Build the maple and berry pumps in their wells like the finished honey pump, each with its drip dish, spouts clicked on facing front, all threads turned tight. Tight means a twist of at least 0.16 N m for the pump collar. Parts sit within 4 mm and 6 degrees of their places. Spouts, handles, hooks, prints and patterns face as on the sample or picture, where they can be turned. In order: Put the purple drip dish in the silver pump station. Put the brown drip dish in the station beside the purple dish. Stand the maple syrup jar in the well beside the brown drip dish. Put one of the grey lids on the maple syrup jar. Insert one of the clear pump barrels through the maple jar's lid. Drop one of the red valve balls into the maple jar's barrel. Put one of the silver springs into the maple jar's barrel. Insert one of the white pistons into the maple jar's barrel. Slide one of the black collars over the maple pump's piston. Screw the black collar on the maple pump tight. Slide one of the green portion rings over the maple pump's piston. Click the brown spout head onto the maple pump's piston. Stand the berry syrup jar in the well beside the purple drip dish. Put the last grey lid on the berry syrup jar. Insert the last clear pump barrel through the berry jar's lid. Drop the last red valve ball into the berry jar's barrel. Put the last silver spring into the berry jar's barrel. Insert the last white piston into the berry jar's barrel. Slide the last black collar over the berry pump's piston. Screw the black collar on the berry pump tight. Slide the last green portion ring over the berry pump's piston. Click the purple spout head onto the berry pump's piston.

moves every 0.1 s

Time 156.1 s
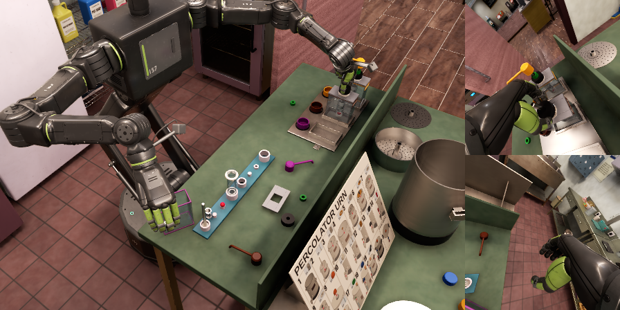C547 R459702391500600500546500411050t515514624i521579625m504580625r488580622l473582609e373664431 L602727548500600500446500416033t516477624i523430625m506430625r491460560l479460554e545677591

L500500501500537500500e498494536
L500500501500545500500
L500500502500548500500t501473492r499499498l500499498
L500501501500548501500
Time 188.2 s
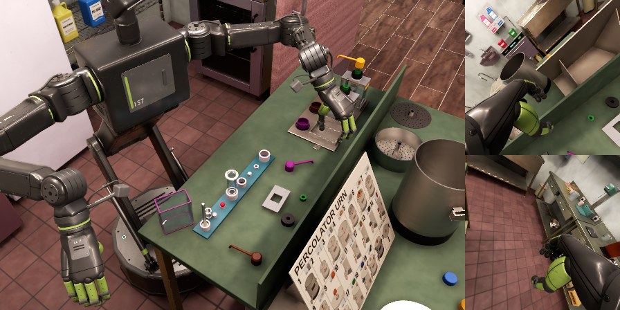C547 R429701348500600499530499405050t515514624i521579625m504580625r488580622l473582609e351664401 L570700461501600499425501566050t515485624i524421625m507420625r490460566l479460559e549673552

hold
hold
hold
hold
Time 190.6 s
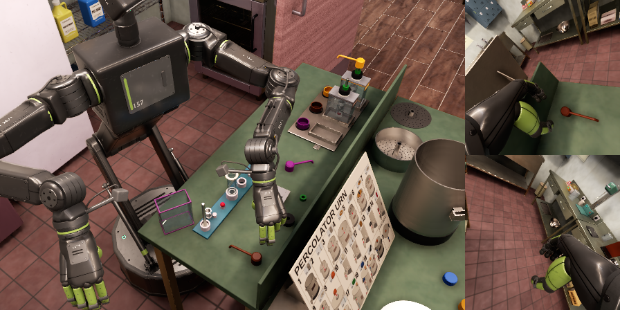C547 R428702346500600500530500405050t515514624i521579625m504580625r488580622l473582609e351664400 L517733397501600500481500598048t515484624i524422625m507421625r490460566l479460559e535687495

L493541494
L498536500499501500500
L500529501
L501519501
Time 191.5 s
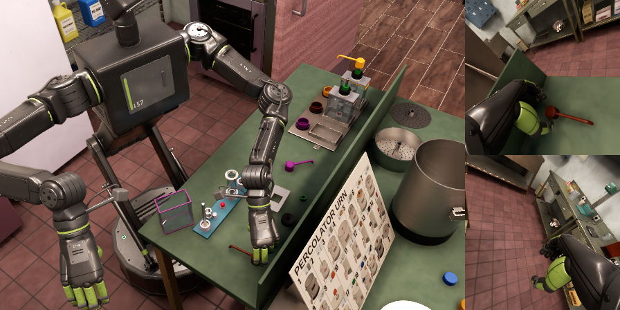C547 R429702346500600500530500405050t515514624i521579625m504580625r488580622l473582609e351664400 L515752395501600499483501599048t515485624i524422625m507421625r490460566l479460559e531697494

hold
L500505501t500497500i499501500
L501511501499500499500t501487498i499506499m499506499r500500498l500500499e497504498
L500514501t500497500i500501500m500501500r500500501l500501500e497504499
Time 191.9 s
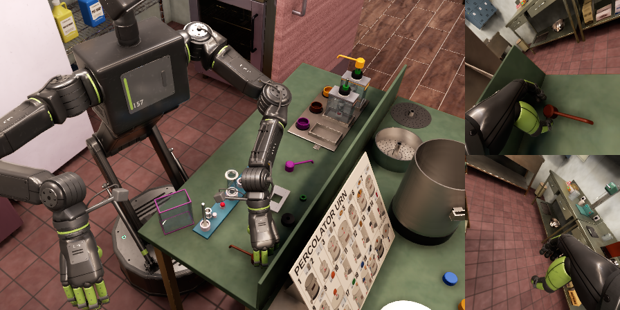C547 R429702346500600500530500405050t515514624i521579625m504580625r488580622l473582609e351664400 L515755395501600499483501599043t515481624i523424625m507422625r490460565l479460559e531698494

L500513501499499500500t501486498i500507499m500507499r500500499l500500499
L500512501t499504501i500500501m500501501r500500501l500500501
L500509501t500494499i500503500m500503500r500500499l501500500
L500505501t499508501i500498501m500499501r500500501l500500501
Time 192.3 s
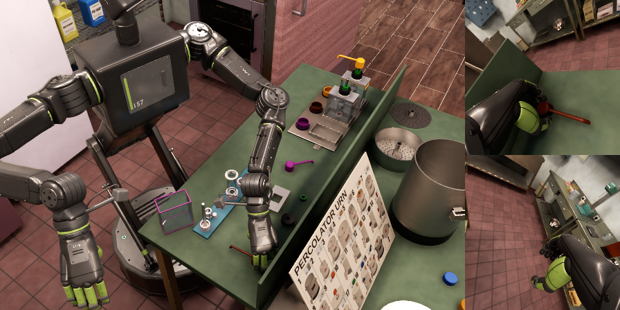C547 R429702346500600500530500405050t515514624i521579625m504580625r488580622l473582609e351664400 L515761395501600498482502598034t515476624i523427625m506426625r490460565l479461559e529701494

hold
hold
Lt500496500i500506500m500505500
Lt500495500
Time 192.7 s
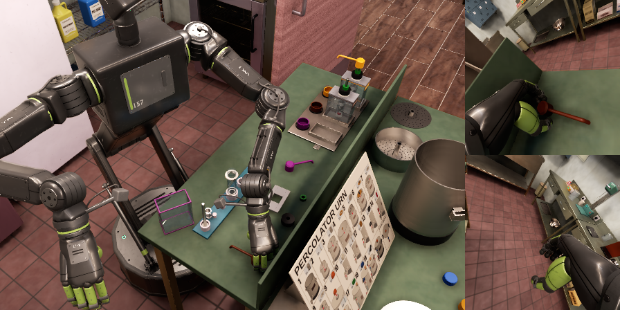C547 R429702346500600500530500405050t515514624i521579625m504580625r488580622l473582609e351664400 L515761395501600498482502598035t515478624i524429626m506428625r490460566l478461560e529701494

Lt500495500i500506500m500505500
Lt500496500i500506500m500505500
Li500506500m500505500
Lt500501500i500502499m500505500
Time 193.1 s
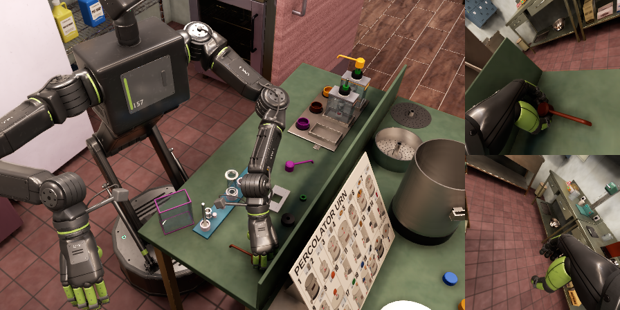C547 R429702346500600500530500405050t515514624i521579625m504580625r488580622l473582609e351664400 L515761395501600498482502598026t515475624i524435626m506434625r490460566l478461560e529701494

Lt500499500i500503499m500501500
Lt501487497i499507498m500504498r500500498l501500499
Lt503474492i498512497m499509496r500500497l501500497
Lt504466488i498516495m499514494
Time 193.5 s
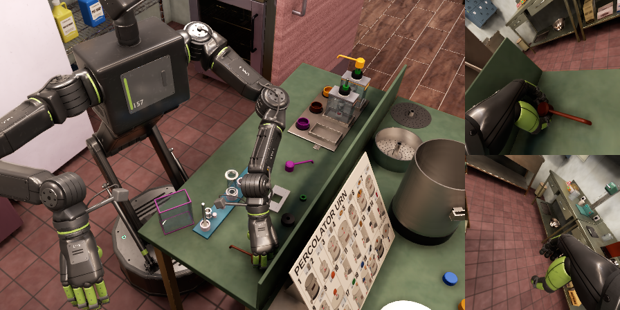C547 R429702346500600500530500405050t515514624i521579625m504580625r488580622l473582609e351664400 L515761395501600498482502598023t515474624i524436625m506436625r490460565l479461558e529701494

Lt504469488i498517494r500500497l501500497
Lt503473491m500513495r500500497l501500498
Lt502479494i497514496m500509497l500500498
Lt502479493m500509496r500500497l500500498
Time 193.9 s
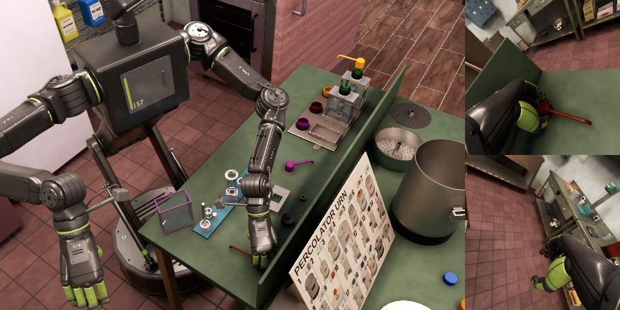C547 R429702346500600500530500405050t515514624i521579625m504580625r488580622l473582609e351664400 L515761395501600498482502598022t515473624i524436626m506436625r490460561l479461555e529701494

Ll500500498
L500498502r500499497l500499498
L500492502
L501485503
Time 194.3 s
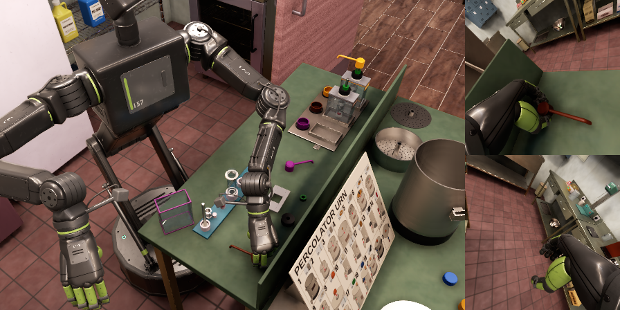C547 R429702346500600500530500405050t515514624i521579625m504580625r488580622l473582609e351664400 L515760395501600498482502598022t515473624i524436626m506436625r490460558l479460553e530700494

L505475510r500499498l500499498
L511468520500501500500
L518468531t503476492
L523474540t503473491i498516495m499511496r499498499e526485538
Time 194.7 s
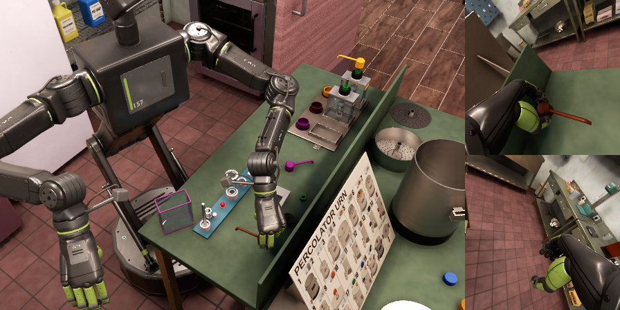C547 R429702346500600500530500405050t515514624i521579625m504580625r488580622l473582609e351664400 L521747405502600498483503599022t515473624i524436626m506436625r490459556l478459551e537695502

L525480545t503470489i498517494m499512495e524486542
L526484547501501501500t503469488i497518493m499513494e521488546
L526486547
L526486546t504469488
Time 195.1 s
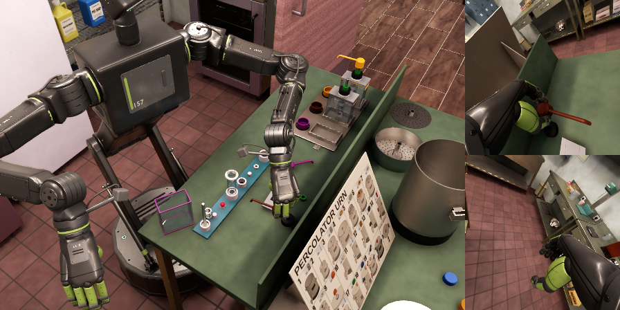C547 R429702346500600500530500405050t515514624i521579625m504580625r488580622l473582609e351664400 L531741423502600498484502599021t514472624i523436625m505436624r490457556l478459551e546690522

L526485546500501500500
L526485547
L527486547
L527486546500501501500
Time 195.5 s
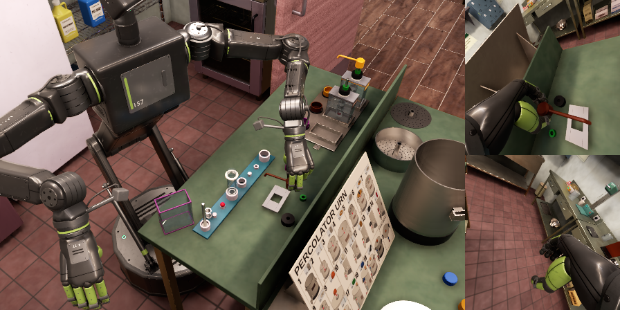C547 R429702346500600500530500405050t515514624i521579625m504580625r488580622l473582609e351664400 L542735443502600497485503599021t514472624i523436625m505436624r490457556l478459551e549686544

R500499501 L526486547t504472490i498516495m500511496l500499500
L526485546501501500500t504475491i499515495m500509496
L526485546501501500500t503478493i499513496m501508497
L526485546
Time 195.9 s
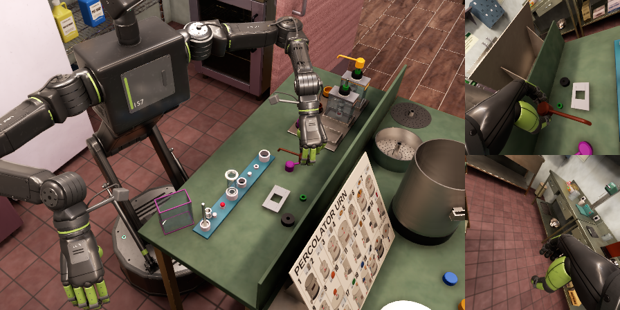C547 R429702346500600500530500405050t515514624i521579625m504580625r488580622l473582609e351664400 L555728465501600498487502599022t514473624i524436626m506436625r490457556l478458551e546681564

L526486547
L527486546500501500500
L526486546
L526486546
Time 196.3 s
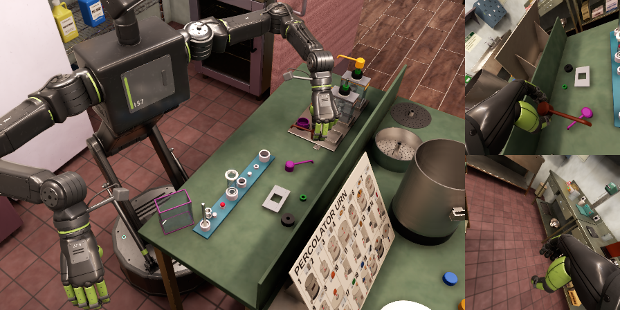C547 R429702346500600500530500405050t515514624i521579625m504580625r488580622l473582609e351664400 L567722486501600497488503599022t514473624i524436626m507436625r490457556l478458551e539676580

L526486546501501500500
L526485546
L526485546
L526486546500501500500
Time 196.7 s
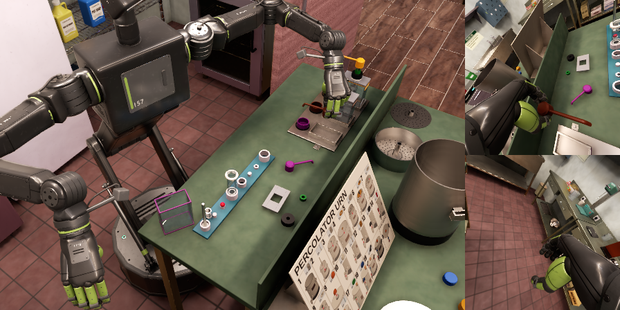C547 R429702346500600500530500405050t515514624i521579625m504580625r488580622l473582609e352664400 L578716506501600498489502599022t514473624i524436626m507436625r490457556l478458551e533673590

L526486546
L525485546501501500500e494500509
L525485546e496502505
L525486546e499501502
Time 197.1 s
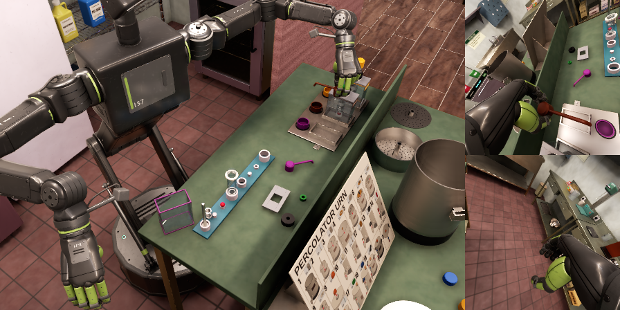C547 R429702346500600500530500405050t515514624i521579625m504580625r488580622l473582609e352664400 L588711524501600498490502599022t514473624i524436626m507436625r490457556l478458551e529672594

L525486545501501500500e502501498
L523487542t504476492i497514495m499509497
L520488535t505473491i497516495m499511496
L516490528t504475491i497515495m499510496
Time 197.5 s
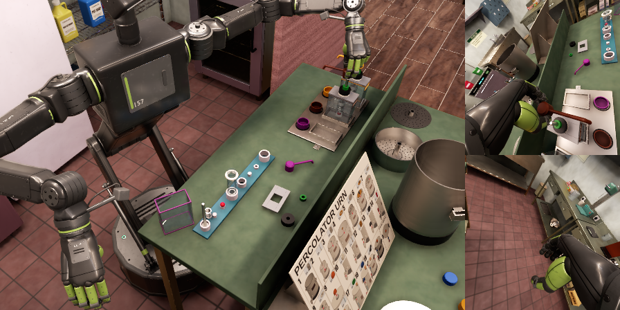C547 R429702346500600500530500405050t515514624i521579625m504580625r488580622l473582609e352664400 L598706542501600498491502600022t515473624i524436626m506436625r490457556l478458551e531672592

L510493519t504473491i498516495m500510496
L505496511t503475491
L501497504500501500500t503478493i498514495m500508497
L499498501
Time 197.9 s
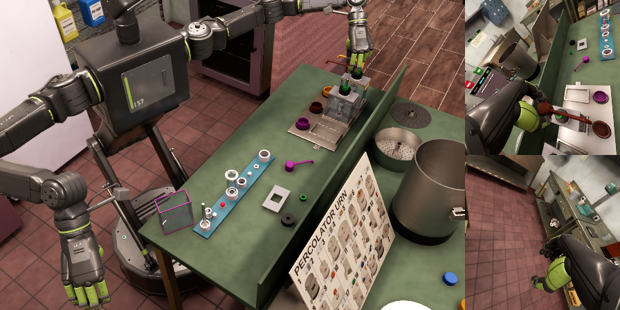C547 R429702346500600500530500405050t515514624i521579625m504580625r488580622l473582609e352664400 L602704548500600498492502600022t515473624i524436626m506436625r490457556l478458551e533673590

hold
hold
hold
hold
L498498500
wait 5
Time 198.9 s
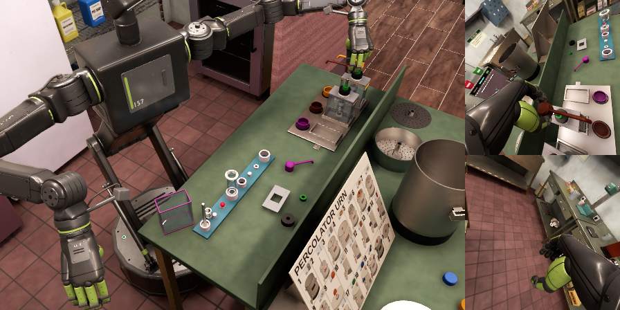C547 R429702346500600500530500405050t515514624i521579625m504580625r488580622l473582609e352664400 L602704548500600498492502600022t516473624i524436626m506436625r490457556l478458551e533672590

L500501500501500502500
L500505499501500503500
L500510498501500503500
L500512499501500502500
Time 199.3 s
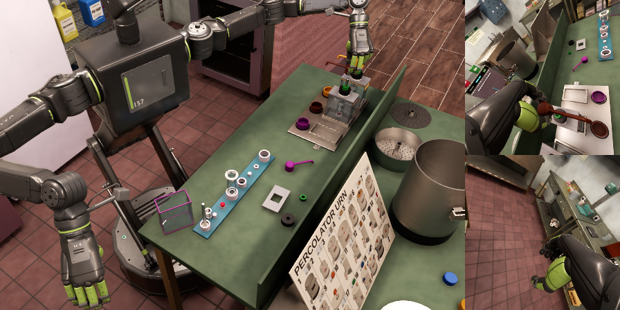C547 R429702346500600500530500405050t515514624i521579625m504580625r488580622l473582609e352664400 L602707547497600499492501600022t516473624i524436626m506436625r490457556l478458551e534673588

L499510500t502478493i498514496
L499506501
hold
hold
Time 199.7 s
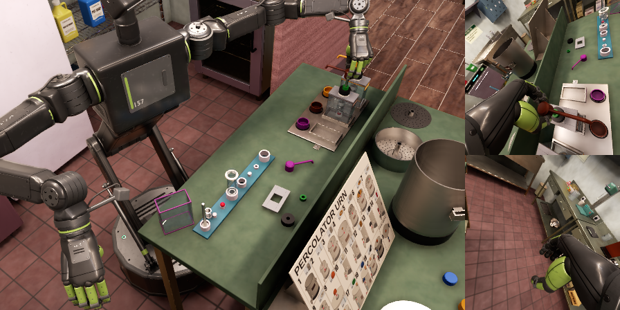C547 R429702346500600500530500405050t515514624i521579625m504580625r488580622l473582609e352664400 L602711547496600500492500600022t515473624i524436626m506436625r490457556l478458551e534673588

hold
hold
L498500500
L498501500
L499501500
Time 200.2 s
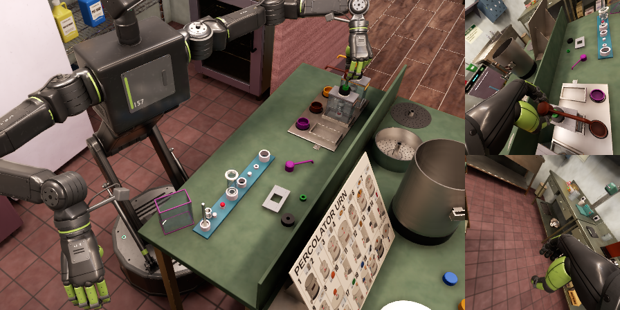C547 R429702346500600500530500405050t515514624i521579625m504580625r488580622l473582609e352664400 L602711547496600500492500600022t515473624i524436626m506436625r490457556l478458551e534673588

L499500500
L499500499
L499501500
L498503500
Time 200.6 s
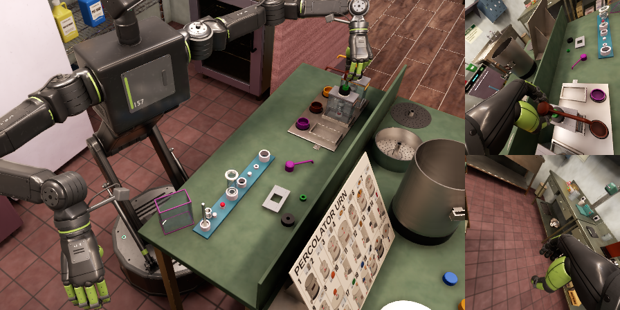C547 R429702346500600500530500405050t515514624i521579625m504580625r488580622l473582609e352664400 L602712547496600500492500600022t515473624i524436626m506436625r490457556l478458551e534673588

L498503500
L498503500
L499502500
Lt502476492i497515495
Lt502473490i497516494m500510496
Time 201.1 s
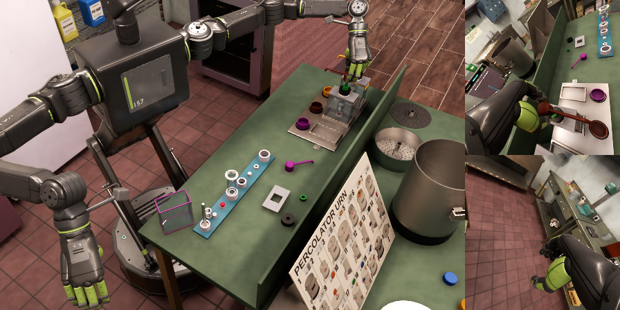C547 R429702346500600500530500405050t515514624i521579625m504580625r488580622l473582609e352664400 L602713547496600499492500600022t515473624i524436626m506436625r490457556l478458551e534673588

Lt503470488i497518493m499511495
L499501501t503469488i497519493m499512495
Lt504467487i497519493m499513495
L499503501i497520493
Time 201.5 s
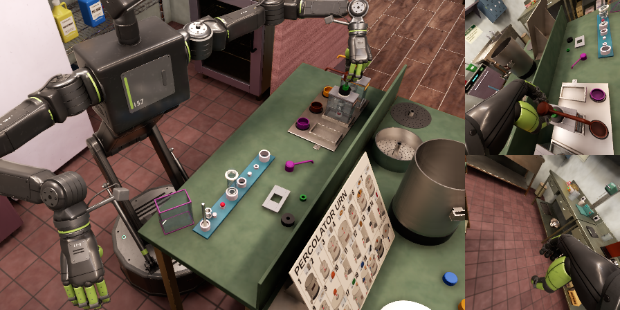C547 R429702346500600500530500405050t515514624i521579625m504580625r488580622l473582609e352664400 L602714547496600499492500600021t514472624i524436625m506436625r490457556l478458551e534673588

L499504500t505467486
L499506500
L500507501
L500507501
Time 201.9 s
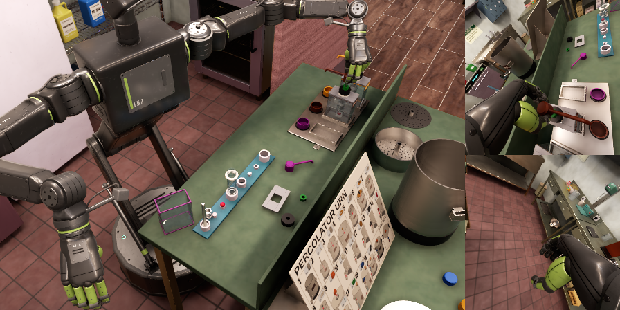C547 R429702346500600500530500405050t515514624i521579625m504580625r488580622l473582609e352664400 L602715547496600499492501600021t514472624i525436626m506436625r490457556l478458551e534673589

L499508500
L499510500
L500511501
L501513501501500501500i497519493m500515493
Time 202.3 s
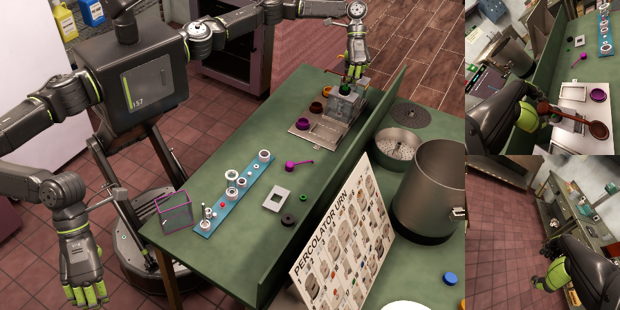C547 R428702346500600500530500405050t515514624i521579625m504580625r488580622l473582609e352664400 L602715547497600498492501600021t514472623i525436626m506436625r490457556l478458551e533673589

L501514501
L501514501
L500514501
L500515501
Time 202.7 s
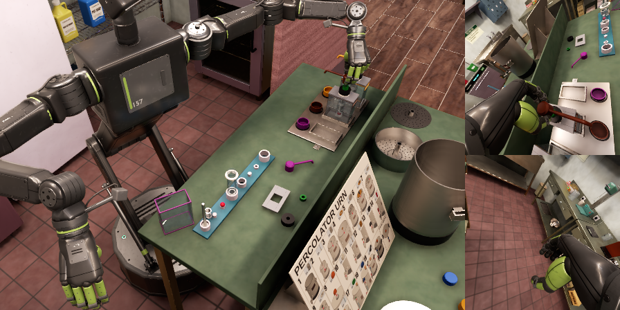C547 R428702346500600500530500405050t515514624i521579625m504580625r488580622l473582609e352664400 L602717547497600498491502600021t514473624i526437625m507437624r490457556l478458551e534673589

L502501501500500500500
L502501501501500501500
hold
hold
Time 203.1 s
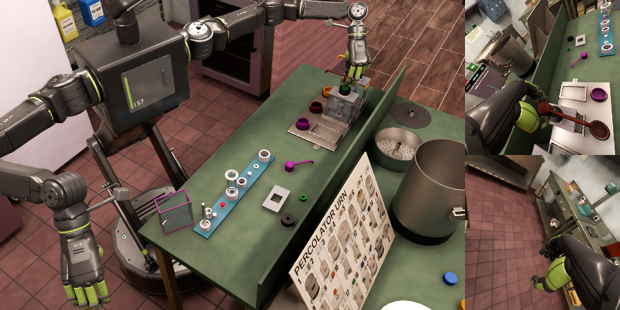C547 R429702346500600500530500405050t515514624i521579625m504580625r488580622l473582609e352664400 L602716547496600498491501600021t514473624i526437625m507437624r490457556l478458551e534673589

hold
hold
L499502501
L499500501t504474491i496514495m499511495
L499498501t503479494i496511497m499508497
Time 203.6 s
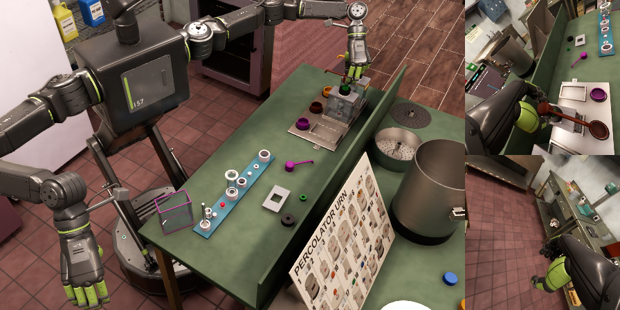C547 R429702346500600500530500405050t515514624i521579625m504580625r488580622l473582609e352664400 L602716547496600499491501600021t514473624i525437625m507437624r490457556l478458551e534673589

L499497500t503482495i497509497m499507497
Lt502487497i498507498m499504499
Lt502491498i499506498m500503499
Lt501492499i499505499m500502500
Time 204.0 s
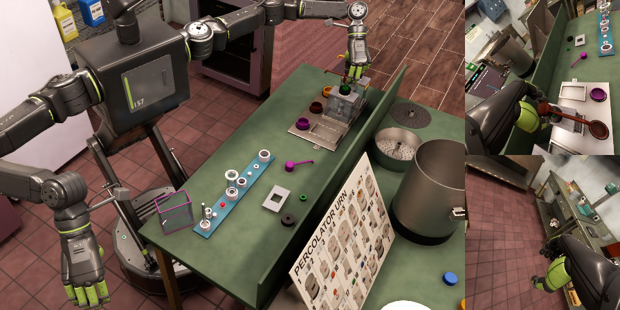C547 R429702346500600500530500405050t515514624i521579625m504580625r488580622l473582609e352664400 L602716547496600499491501600023t514474624i524436625m506437625r490457556l478458551e534673589

Lt501492499m500502499
Lt501493499l501501500
Li499505499m500502499r500500501l501501501
Lt500493498
hold
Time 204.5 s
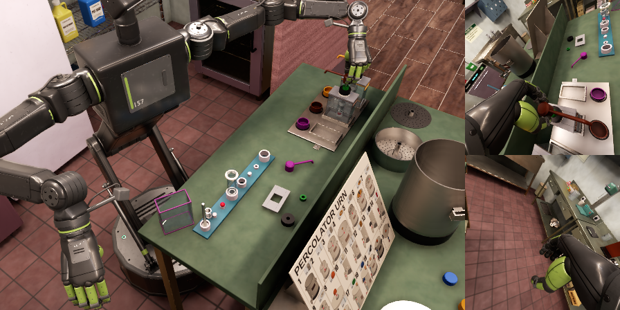C547 R429702346500600500530500405050t515514624i521579625m504580625r488580622l473582609e352664400 L602716547496600499491501600023t514474624i524436626m506436625r490457556l478459551e534673589

Li499504499r500500501l500500501
Lt501494499
Lt501495499i499503499m500501499
Lt500498500i500501500m500501500
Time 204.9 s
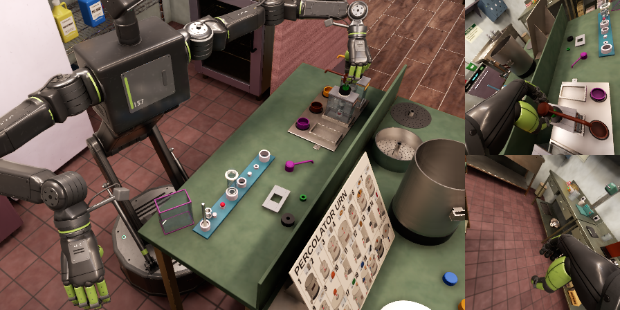C547 R429702346500600500530500405050t515514624i521579625m504580625r488580622l473582609e352664400 L602716547496600499491501600024t514474624i524436626m506436625r490457558l478459552e534673589

Lt500501500i500499500m500499500r500500499l500500499
Lt500503500i500497500m500497500
Lt500505500i500495500m500495500
Lt501509500i500488499m500489500r500502503l500500502
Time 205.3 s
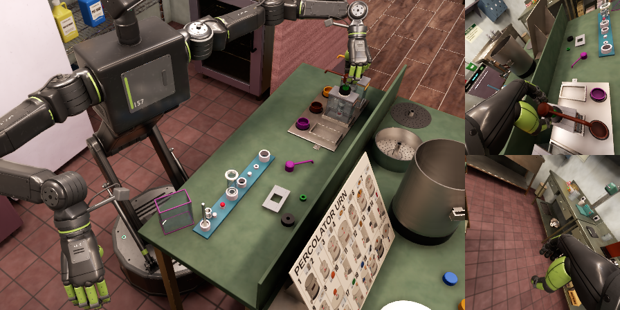C547 R429702346500600500530500405050t515514624i521579625m504580625r488580622l473582609e352664400 L602716547496600499491501600032t513478624i524432626m506432625r490457557l478459552e534673589

Lt501505500i500491499m500491500r500503504l501502505
Lt501502500m500495500r500502506l501501503
Ll501502504
Li499500500r500500504
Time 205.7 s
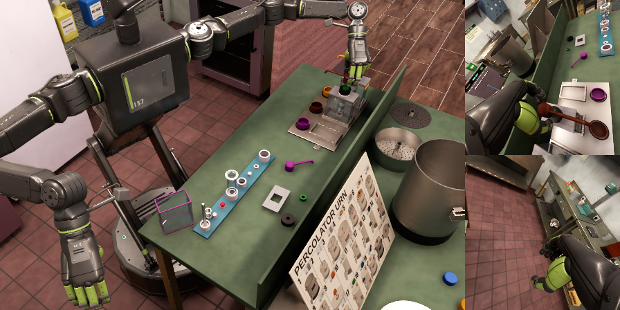C547 R429702346500600500530500405050t515514624i521579625m504580625r488580622l473582609e352664400 L602716547496600499491501600043t514482624i524424625m506425625r490460563l479461556e534673589

Lr500500502l501501503
L499492500r500500502
L497485499r500500502l500500502
L490477491
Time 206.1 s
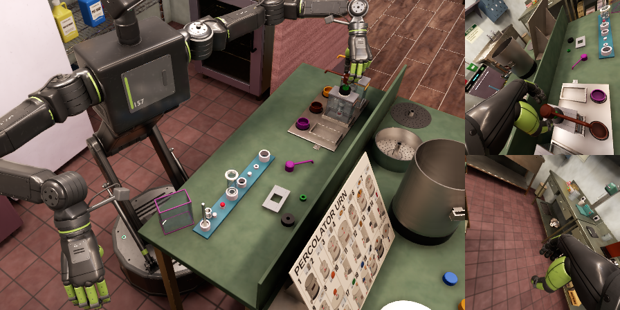C547 R429702346500600500530500405050t515514624i521579625m504580625r488580622l473582609e352664400 L602712546496600499491501600043t515482624i523424625m506425625r490460566l479461559e534673589

L481473482500499500500t500506500i500494500m500493500
L471480472500498500500t500515500i500486500m500485500
L464492464500498500500
L460500461500498500500
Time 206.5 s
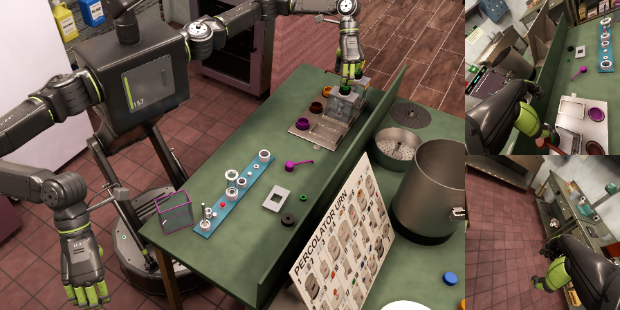C547 R429702346500600500530500405050t515514624i521579625m504580625r488580622l473582609e352664400 L589706533496600500488500599069t514495624i523411625m506411625r490460566l478461560e529671594

L460504461500497500500
L461506462500497500500
L461506461499497500500
L460505461499497500500
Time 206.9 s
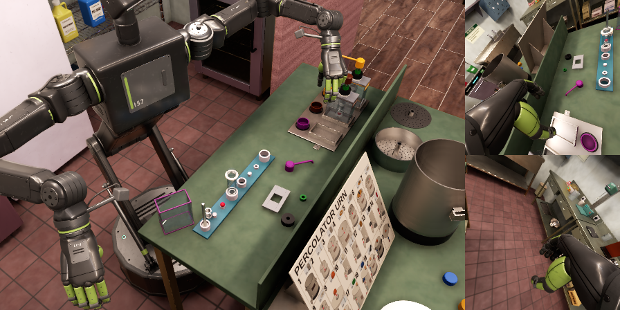C547 R429702346500600500530500405050t515514624i521579625m504580625r488580622l473582609e352664400 L572709516497600500484500599072t514497624i523410625m506410625r490460566l478461560e525670598

L460505462499498500500
L461506461500498499500
L462505461500497500500
L461505462499497500500
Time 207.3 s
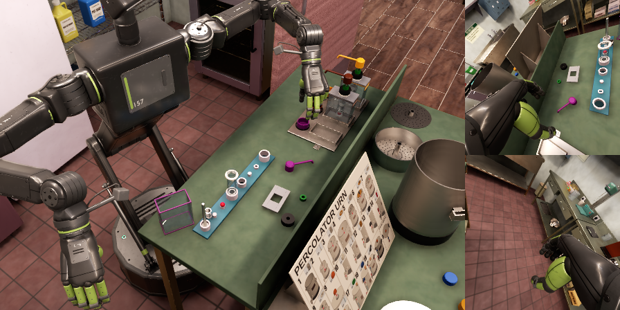C547 R429702346500600500530500405050t515514624i521579625m504580625r488580622l473582609e352664400 L558711501498600500480499598072t514497624i523410625m506410625r490460566l478461560e529670594

L461505462499498500500
L461506462500498500500
L461506462500497500500
L461505462500497500500e524511463
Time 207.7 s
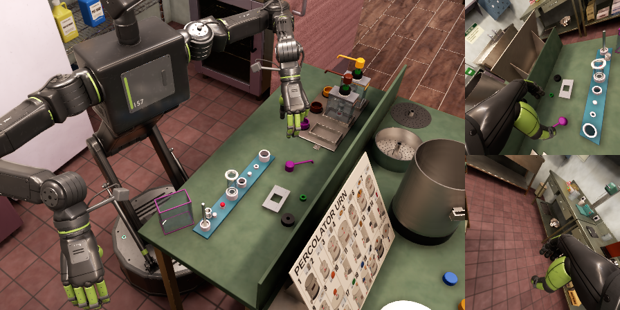C547 R429702346500600500530500405050t515514624i521579625m504580625r488580622l473582609e352664400 L539714482498600500476500597072t514497624i523410625m506410625r490460566l478461560e537675583

L460505463500497500500e524508456
L458505464499497500500e521509452
L457506466500497499500e519513446
L457505468500497499500
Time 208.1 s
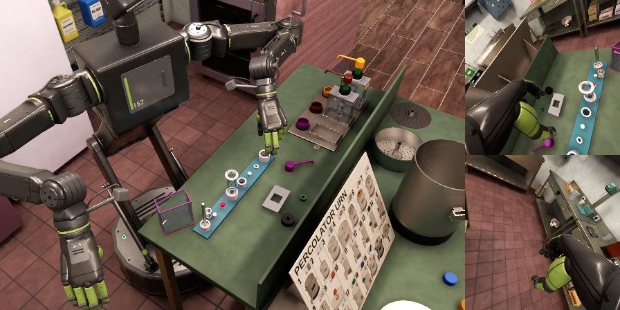C547 R429702346500600500530500405050t515514624i521579625m504580625r488580622l473582609e352664400 L521717466499600500472500596072t514497624i523410625m506410625r490460566l478461560e547679562

L456506469500497500500
L455507471500497500500
L454506472500497500500
L453505473e491508433
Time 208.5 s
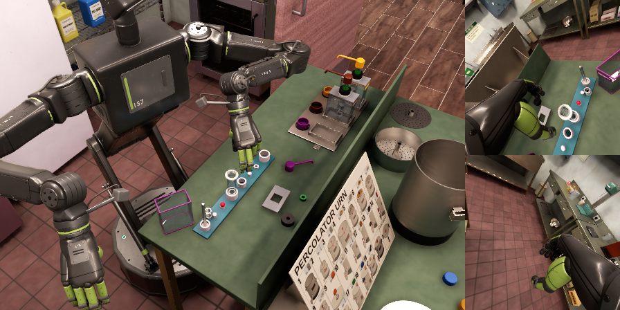C547 R429703346500600500530500405050t515514624i521579625m504580625r488580622l473582609e351664400 L502720452499600500468500595072t514497624i523410625m506410625r490460566l478461560e549685533

L452506474500498500500e485506434
L451506476499497499500e479506435
L451505478499497499500e473506438
L451505480500498500500e467505442
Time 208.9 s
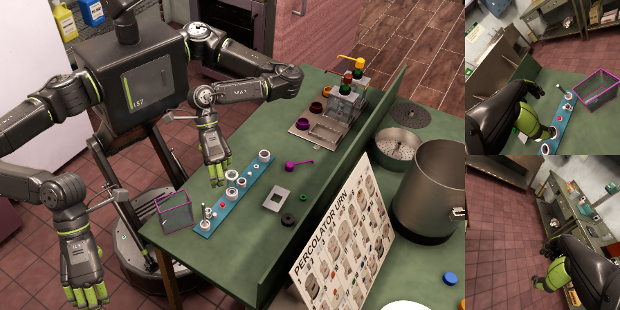C547 R429703346500600500530500405050t515514624i521579625m504580625r488580622l473582609e351664400 L480723441500600500464500593072t514497624i523410625m506410625r490460566l478461560e540687504

L450506480500498500500e463505446
L451507480499497500500e461498451
L455508482e463489459
L463510485500498500500
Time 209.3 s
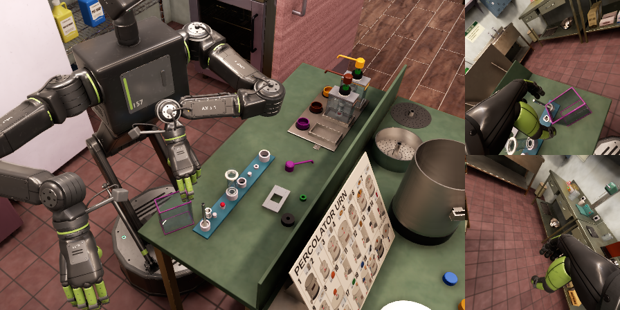C547 R428702346500600500530500405050t515514624i521579625m504580625r488580622l473582609e351664400 L460727432501600500461501592072t514497624i523410625m506410625r490460566l478461560e524686483

L472511489
L484510495
L493508499499500500500
L498504501
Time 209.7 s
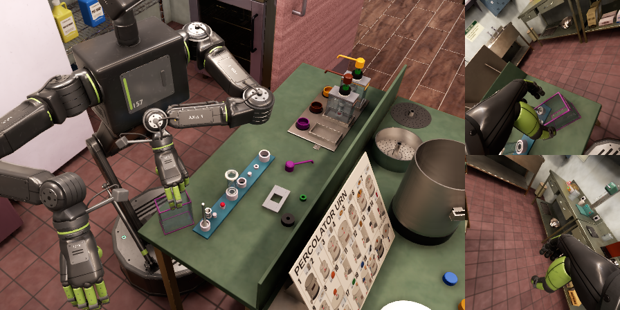C547 R429702346500600500530500405050t515514624i521579625m504580625r488580622l473582609e352664400 L454731429501600500460500592072t514497624i523410625m506410625r490460566l478461560e516688477

L500501501
hold
hold
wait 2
L501499502
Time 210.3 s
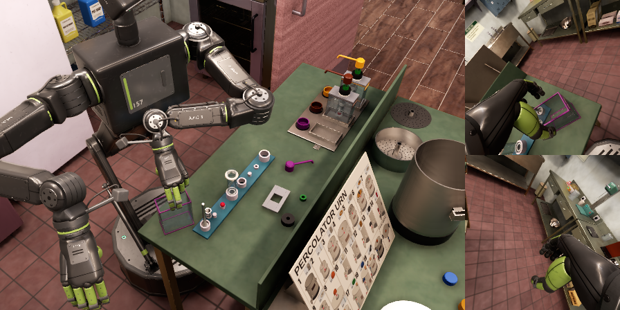C547 R429702346500600500530500405050t515514624i521579625m504580625r488580622l473582609e352664400 L454732429501600499460501592072t514497624i523410625m506410625r490460566l478461560e516689477

L501499503
L501499503
hold
hold
